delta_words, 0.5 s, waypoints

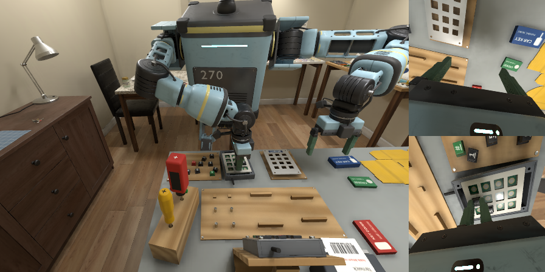R 117 477 539, 0 100 0, -5 0 100, 13. L 400 383 495, -1 100 -1, 100 1 0, 110. Base. Camera 510, -1 53 85, 100 3 0

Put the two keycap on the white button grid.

R right 0 open 15 L right 0 B500500500
